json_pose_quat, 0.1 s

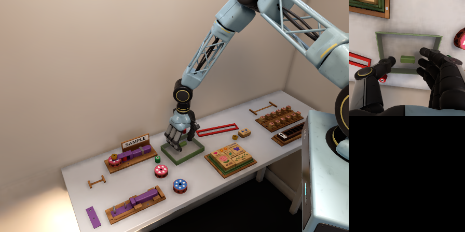R 610 -344 59, -1 0 -100, 55 84 0, 59, tips 0 -42 176, 30 40 178, 0 41 178, -30 40 178. Base. Camera 302 582 915, 29 -76 -59, -94 -35 0
{"arm": {"position": [0.610, -0.344, 0.059], "rotation": [0.002, -0.285, -0.958, 0.002], "gripper": 0.059, "thumb": [0.000, -0.042, 0.176], "index": [0.030, 0.040, 0.178], "middle": [0.000, 0.041, 0.178], "ring": [-0.030, 0.040, 0.178]}, "base": [0.000, 0.000, 0.000]}

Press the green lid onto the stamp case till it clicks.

{"arm": {"position": [0.610, -0.343, 0.053], "rotation": [0.000, -0.285, -0.959, 0.002], "gripper": 0.057, "thumb": [0.000, -0.041, 0.176], "middle": [0.000, 0.040, 0.178]}}
